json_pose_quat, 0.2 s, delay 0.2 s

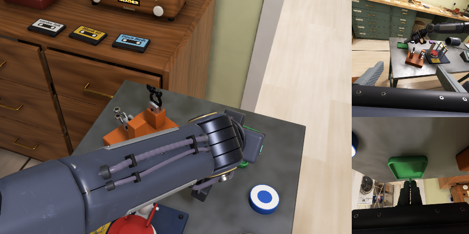R 597 -344 53, 61 43 -66, -58 81 -2, 2. L 408 76 315, 31 -85 -43, -89 -41 16, 110. Camera 267 -667 555, 36 60 -72, 87 -49 3
{"right": {"position": [0.597, -0.344, 0.053], "rotation": [0.393, -0.282, 0.868, 0.118], "gripper": 0.002}, "left": {"position": [0.408, 0.076, 0.315], "rotation": [0.344, 0.735, -0.418, 0.409], "gripper": 0.110}}

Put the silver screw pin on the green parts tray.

{"right": {"position": [0.597, -0.344, 0.050], "rotation": [0.390, -0.269, 0.872, 0.121], "gripper": 0.000}}
